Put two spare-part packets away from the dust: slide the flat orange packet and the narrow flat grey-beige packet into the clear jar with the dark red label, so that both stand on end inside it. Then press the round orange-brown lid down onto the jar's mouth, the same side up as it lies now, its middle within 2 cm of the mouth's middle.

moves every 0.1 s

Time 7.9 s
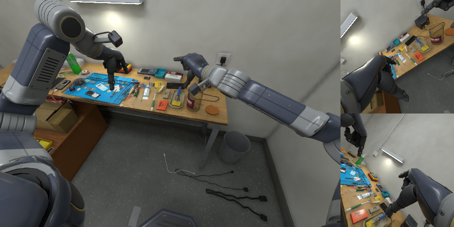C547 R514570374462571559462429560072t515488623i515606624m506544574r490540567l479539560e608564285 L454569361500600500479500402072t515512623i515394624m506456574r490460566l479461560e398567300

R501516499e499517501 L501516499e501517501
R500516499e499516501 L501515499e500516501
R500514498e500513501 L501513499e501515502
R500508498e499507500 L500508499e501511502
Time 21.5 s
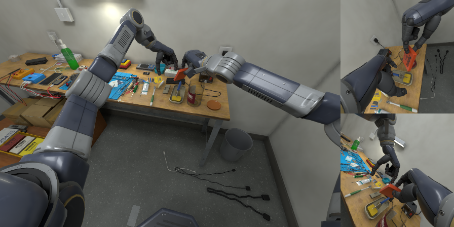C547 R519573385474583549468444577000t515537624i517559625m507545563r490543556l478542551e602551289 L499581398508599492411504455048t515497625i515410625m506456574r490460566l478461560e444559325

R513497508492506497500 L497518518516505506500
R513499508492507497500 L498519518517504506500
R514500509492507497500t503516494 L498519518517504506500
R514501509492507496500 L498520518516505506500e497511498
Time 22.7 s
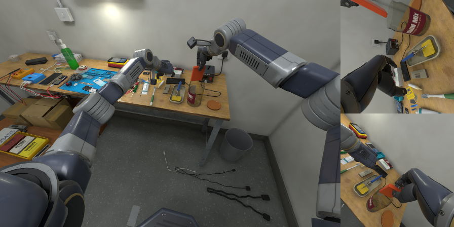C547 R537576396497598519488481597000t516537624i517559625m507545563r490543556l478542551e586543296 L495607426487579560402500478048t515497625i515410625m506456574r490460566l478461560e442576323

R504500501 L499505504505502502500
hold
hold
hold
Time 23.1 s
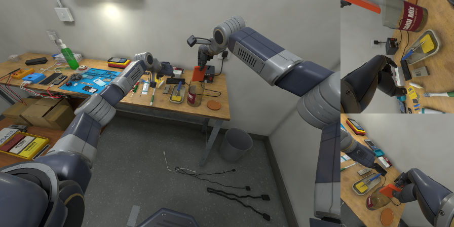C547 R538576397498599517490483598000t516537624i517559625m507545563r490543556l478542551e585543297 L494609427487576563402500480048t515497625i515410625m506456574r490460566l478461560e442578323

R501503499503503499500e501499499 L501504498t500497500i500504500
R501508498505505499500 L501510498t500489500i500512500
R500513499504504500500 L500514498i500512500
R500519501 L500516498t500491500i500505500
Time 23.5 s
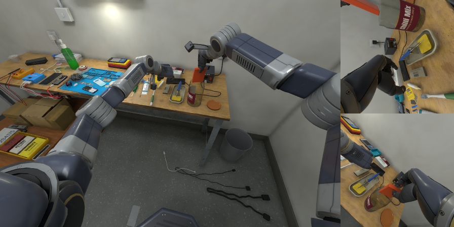C547 R539580397500598522495478597000t516537624i517559625m507545563r490543556l478542551e586543296 L494613427487576563402500480035t515488625i515421625m506456574r490460566l478461560e442580323

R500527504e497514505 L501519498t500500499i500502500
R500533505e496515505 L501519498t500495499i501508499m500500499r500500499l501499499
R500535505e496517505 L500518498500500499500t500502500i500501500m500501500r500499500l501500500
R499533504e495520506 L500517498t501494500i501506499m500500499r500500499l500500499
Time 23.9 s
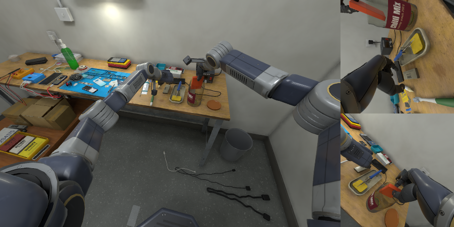C547 R539594400500598522495478597000t516537624i517559625m507545563r490543556l478542551e585549297 L495621427487577563402500480028t515484624i515426625m506457574r490460566l479461559e443584322

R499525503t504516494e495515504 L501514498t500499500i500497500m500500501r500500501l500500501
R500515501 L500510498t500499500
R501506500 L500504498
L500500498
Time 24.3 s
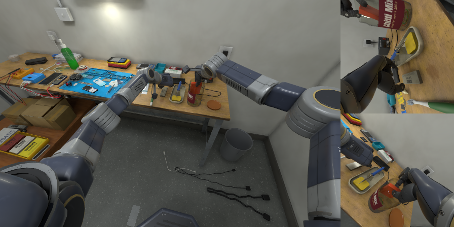C547 R538601401500598522495478597000t517537624i517559625m507545563r490543556l478542551e585553298 L495626427487577563402501480028t515483624i515424625m506457575r490460567l479461560e444586321

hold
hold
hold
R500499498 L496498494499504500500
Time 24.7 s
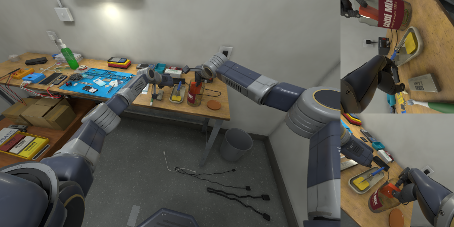C547 R538602401500598522495478597000t517537624i517559625m507545563r490543556l478542551e585553298 L495626427487577563402501480028t515483624i515423625m506457575r490460567l479461560e444586321

L491498488498508500500
L487498484497511500500
L485499482496513501500e489498499
L485499482495514500500e491495500
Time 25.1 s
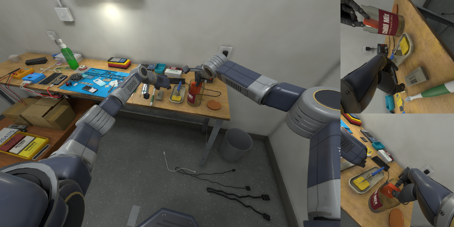C547 R538602401500598522495478597000t517537624i517559625m507545563r490543556l478542551e585553298 L490626421497579561400499495028t515483624i515423625m506457575r490460567l479461560e439587320

Rt501516494 L485498482495514500500
L488498485496512500500
L492498489497509500500
L496499493
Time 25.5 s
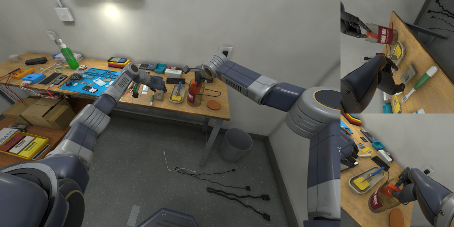C547 R538601401500598522495478597000t516537624i517559625m507545563r490543556l478542551e585553298 L485626415507583556401500513028t515483624i515423625m506457575r490460567l479461560e436586319

hold
hold
hold
Rt501508497i501492497
Rt501500500i500499500
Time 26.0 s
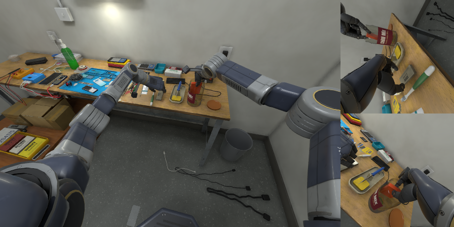C547 R538601401500598522495478597000t516537624i517559625m507545563r490543556l478542551e585553298 L485626415508583555401500514028t515483624i515423625m506457575r490460567l479461560e436586319

Rt500499500i500501500
Rt500498500i500503500
Rt500497500i500503500
hold
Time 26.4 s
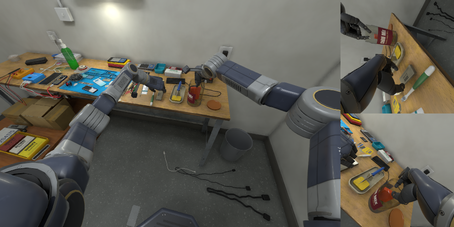C547 R538601401500598522495478597005t516534624i517562626m507545563r490543556l478542551e585553298 L485626415508583555401500514028t515483624i515423625m506457575r490460567l479461560e436586319

Rt500497500m500499502r500499502l500499501
hold
R500494499i500499500l500500501 L500504499
R500485499 L500513499
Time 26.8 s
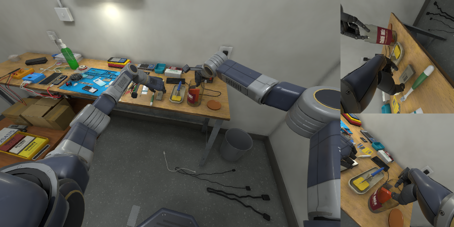C547 R538600401500598522495478597007t516532624i517563626m507544565r490542558l478541552e585553298 L485627415508583555401500514028t515483624i515423625m506457575r490460567l479461560e436586319

R500478498 L501517498
R501475498t499499500i499500500m500500502r500500502l500500502 L501515498
R501481498i499501500m500498504l501498505 L501509498
R500491499m500500507r500499506l501499504 L500503498
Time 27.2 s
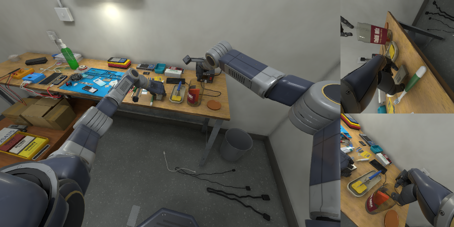C547 R538591401500598522495478597007t516531624i516563626m507543568r490541560l478540555e584549298 L485633415508583555401500514028t515483624i515423625m506457575r490460567l479461560e438588319

R500497499m500500505l500500503
Rm500501504r500499505l500500502
Rr500500502
Rt499496500i499504500m499500502r500500502l501500501 Lt500496500i500503500
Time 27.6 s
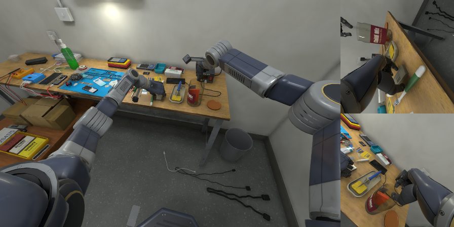C547 R538591401500598522495478597008t516531624i516563626m507543573r490540565l478540558e584549298 L485633415508583555401500514028t515483624i515423625m506457575r490460567l479461560e437588319

Rt499491500i499509500r500500501l501500501 Lt500495500i500504500
Rm500500501 Li500504500
Rt500495500m500500501 Lt500496500i500504500
Rl500499501 Lt500496500i500504500
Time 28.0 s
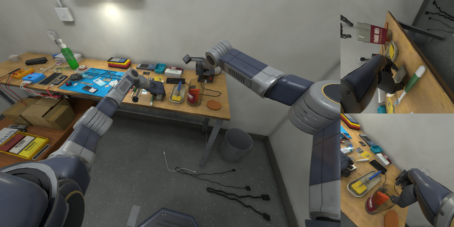C547 R538591401500598522495478597021t515522624i515572626m506543574r490540566l479540559e584549298 L485633415508583555401500514020t515477624i515428625m506457575r490460567l479461560e437588319

Li500504500
Lt500496500i500504500
Lt500497499m500500499r500500499l500500499
Lt500490498i501509498m500500497r500500497l500500497
Lt501484496i502515496
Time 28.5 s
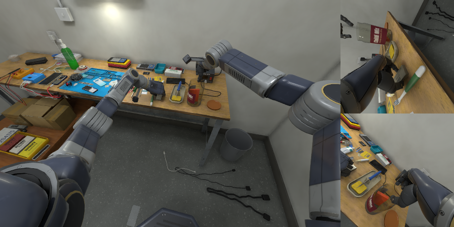C547 R538591401500598522495478597021t515522624i515572626m506543574r490540566l478539559e584549298 L485633415508583555401500514016t515475624i515431625m506457573r490460565l479461558e437588319

R501498499500499501500 L501497499i502516496m500500497r500500497l501500497
R501492498502498501500e503497498 L501485499t501483496i502517496m500500497r500500497l501499497
R501484498505496501500e508494495 L501471498499500500500m500500497r500500497
R501475497507494502500 L500462498496496499500m500500497r500500497l500500498
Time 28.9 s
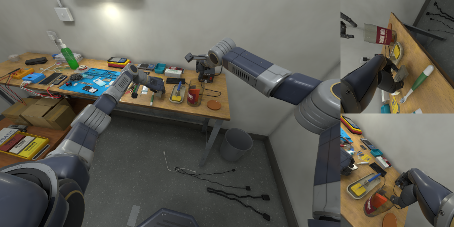C547 R538587401497596526491473596021t515522624i515572626m506543574r490540566l478539559e586548297 L485625415507584554401500513016t515475624i515431625m506456569r490460561l479460555e437586319

R501470496508492503500 L501458498492492498500m500500497r500500497l500500498
R500470495508492503500 L503458496489490498500
R498471493509492503500 L507461493487489498500m500500497r500499497l500499498
R492475488509492504500e515497491 L510464489486488497500e504475506
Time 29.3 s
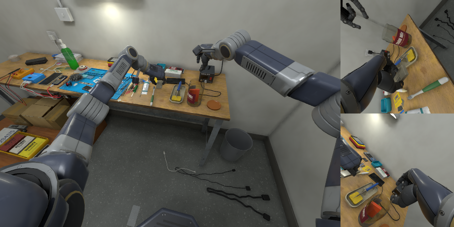C547 R537574399489592538481461590021t515522624i515572626m506543574r490540566l478539559e593546293 L487608413503592540400505497016t515475624i515431625m507456565r490459558l479459552e437576322

R487480483509492504500e515496490 L511466485486488497500
R484486479509491503500 L513469481487488497500m500499498r499499499l500499499
R482492476509491503500 L516472477487487497500
R481497476508492503500 L517475476486487498500
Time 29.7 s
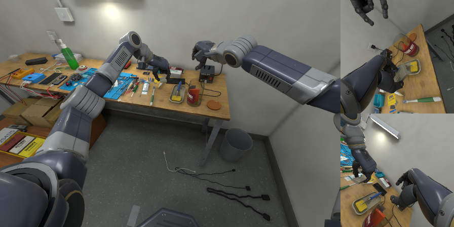C547 R529568391479585548472448581021t515522624i515572626m506543574r490540566l478539559e601545288 L493596404502598521403507477016t515475624i515431625m507455563r490458556l478458551e436569323

R480499476508492503500 L517476476486488497500r500498499
R480500476509492503500 L518476476487488497500
R480501475509492503500e510517495 L517476476487488497500
R480501475508492503500 L517476475486488497500
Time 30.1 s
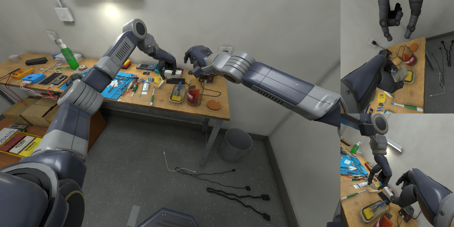C547 R520568381469577556465436569021t515522624i515572626m506543574r490540566l478539559e606551285 L500585393504600501409504458016t515475624i515431625m507455563r490457556l478458551e436565324

R481501477508492503500 L517478476486488497500
R485501481507493503500 L514482481489490498500
R489500486505495502500 L509487486492493499500
R494500493 L504492492e501494500
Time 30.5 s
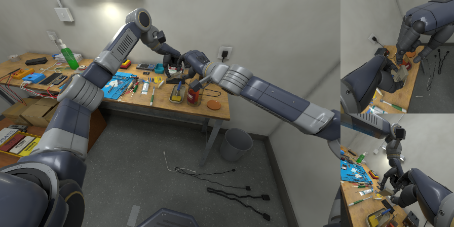C547 R514568374462571559462429560021t515522624i515572626m506543574r490540566l478539559e608562284 L506578385508599487416499446016t515475624i515431625m507455563r490457556l478458551e437562324

Le501497500
hold
L500500499
hold
hold
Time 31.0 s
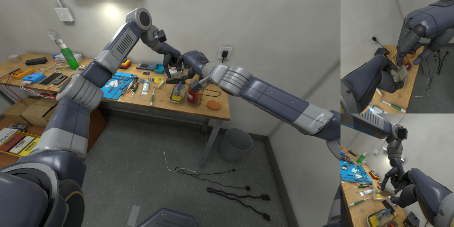C547 R514568374462571559462429560021t515522624i515572626m506543574r490540566l478539559e608562284 L506578385508599487416499446016t515475624i515431625m507455563r490457556l478458551e437561324

R496507504501500502500t500505500i500494500
R492514509502501503500
R491515510502501502500t500505500i500493500
R493510508t500504500i500493500
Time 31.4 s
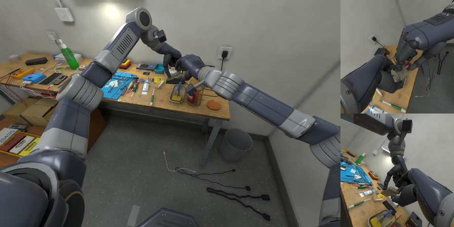C547 R511573378460569561464427559013t515527624i515566626m506543574r490540566l478539559e604571287 L506578385508599487416499446016t515475624i515431625m507455563r490457556l478458551e437561324

R496505503t500504500i500493500
Rt500504500i501493499
Rt500504500i501493499
Rt500504500i501494500 Lt502483495
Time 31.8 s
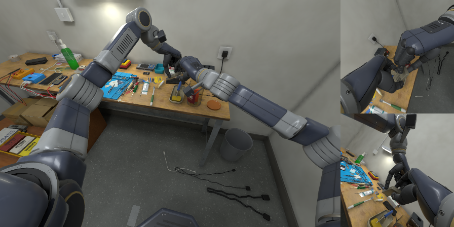C547 R510574379460568561465427559004t515531624i516558625m506543574r490540566l478539559e603573287 L506578385508599487416499447016t515475624i515431625m507455563r490457556l478458551e437561324

R500499499t500504500i500499500
Rt500502499i500497499
Rt501508497i502491496m500500498r500500498l501501499
Rt502514496i503484494m500500497r500500497l501501497
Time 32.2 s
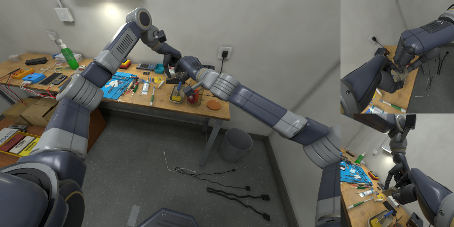C547 R510574379460568561465427559002t515533624i516556625m506543574r490540566l478539559e603572287 L506578385508599487416499447016t515474624i515431625m507455563r490457556l478458551e437561324

Rt502516495i503483493m500500497r500500497
Rm500500497r500500497l501500497
Rm500500497r500500497
Rm500500497r500500497l500500498
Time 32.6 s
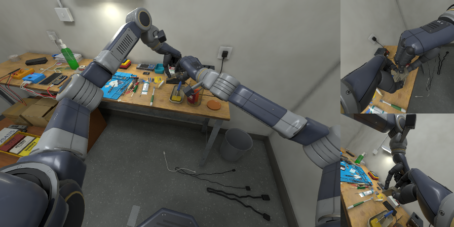C547 R510574379460568561465427559001t515534624i516556625m506544570r490540562l479540555e603572287 L506578385508599487415499447016t515475624i515431625m507455563r490457556l478458551e437561324

Rm500500497r500500497l500500498 Lt501488497i501513497
Lt500496499i500504499
Rm500500497r500501497l500501498 Lt500501500i500499500
Lt500502500i500498500
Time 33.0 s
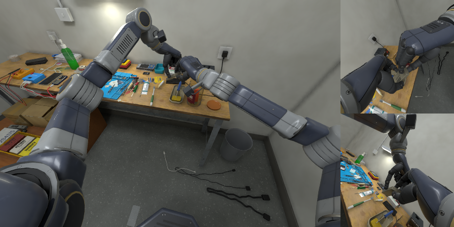C547 R510574379460568561465427559001t515534624i516556625m506544566r490541558l478540553e603572287 L506578385508599487416499447019t515477624i515430626m507455563r490457556l478458551e437561324

Rm500500497l500501498 Lt500503500i500497500
Rr500501499 Lt500503500i500496500
Lt500507500i500493500m500501505r500502504l501502502
Rm500501498r500501499l500501499 Li500495500m500502507r500501503l501502505
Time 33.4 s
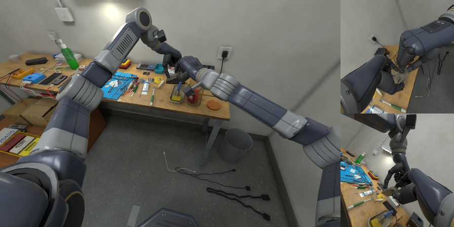C547 R510574379460568561465427559001t515534624i516556625m506544564r490542557l478541551e603572287 L506578385508599487416499446027t515482624i515424626m507456566r490458558l479460552e437561324

Lt500504500m500501507r500502507l500501504
Lm500500506r500501504l500501502
R501499500499501500500r499501499 Lr500500504l500500502
R505498503496503499500 L496496500m500499503r500500502
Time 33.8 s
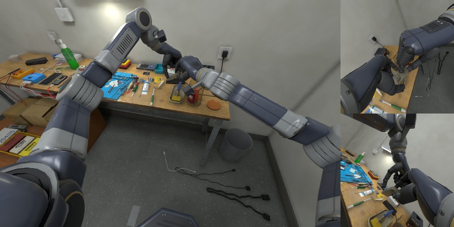C547 R511574379461570561465428560001t515534624i516556625m506545562r490542556l478542551e603572288 L506578385508599487415499447030t515484624i515422626m507457573r490459563l478461556e437561324

R510496507493504498500 L492493501r500500502l500500502
R515495511489506496500 L488491502501500500500r500500502
R518495513485509495500 L484491502503501501500r500500502l500500502
R519494514484510494500e488454505 L481494503504502502500r500501501l501500502
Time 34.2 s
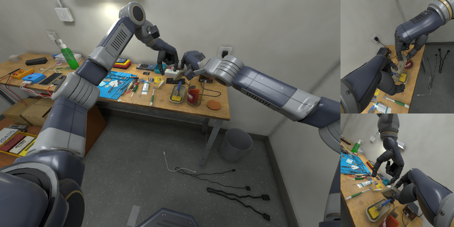C547 R518573384472582550469443576001t515534624i516556625m506545562r490543556l478542550e602556289 L500575387506599489415500447030t515484624i515422626m507456574r490459566l478461559e435559324

R520494515485509494500e485463505 L481498503503502502500
R520495515485509495500 L481502502503502502500
R520498515484509495500 L482505502503502501500
R519498515484509494500 L482507502503502501500
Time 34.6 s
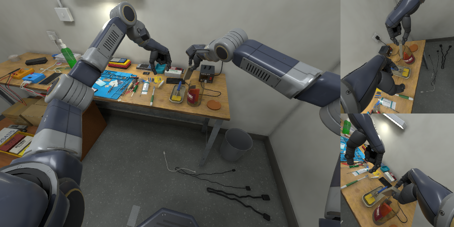C547 R527572391485594532476466591001t515534624i516556625m506545562r489543556l478542550e595544292 L491576389504600494413500450030t515484624i515422626m507456574r490460566l479461560e431560323

R519499515485509494500 L482507502504502502500e488503497
R520500515485509495500 L481507501504502502500
R520501515485509495500 L482506501503502502500
R516501512488507495500 L486505501502501501500
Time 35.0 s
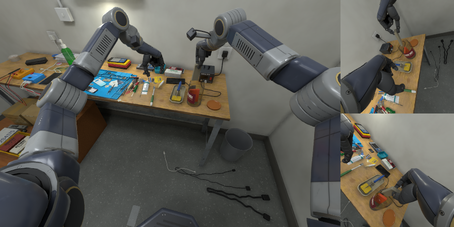C547 R536573397496599510486489598001t515534624i516556625m506545562r489543556l478542550e581542298 L483580390501600499412500452030t515484624i515422626m507456574r490460566l479461560e426562320

R511500507492505496500 L491503500502501501500
R507499502496503498500 L496501499
hold
L501499498
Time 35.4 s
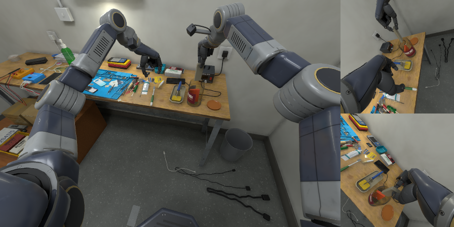C547 R538573399499600505489495599001t515534624i516556625m506545562r489543556l478542550e572541300 L481580390500600500412500453030t515484624i515422626m507456574r490460566l479461560e424563320

hold
R501500499
R502504499
R503509499499500501500
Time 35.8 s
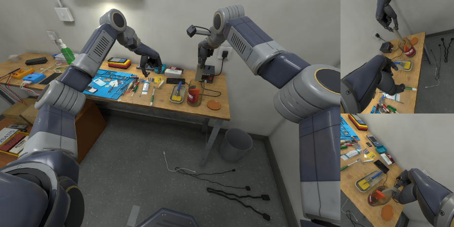C547 R539575399499600505490495599001t515534624i516556625m506545562r489543556l478542550e573542300 L481580390500600500412500453030t515484624i515422626m507456574r490460566l479461560e425563320

R503516499
R501523499498500501500
R501531500497500500500
R500538501496500499500
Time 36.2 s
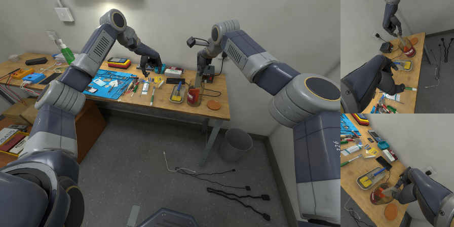C547 R539586400498600500489499599001t515534624i516556625m506545562r489543556l478542550e573547301 L481580390500600500412500453030t515484624i515422626m507456574r490460566l479461560e424563320

R500541500497500499500e493518505
R500540500497500500500e494517502
R501529501496500500500
R500518503495500500500
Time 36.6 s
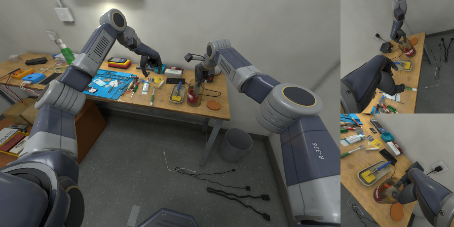C547 R539602401498600494489506599001t515534624i516556625m506545562r489543556l478542550e569554303 L481580390500600500412500453030t515484624i515422626m507456574r490460566l479461560e424563320

R500509501
R499502498499500500500
R502498497
hold
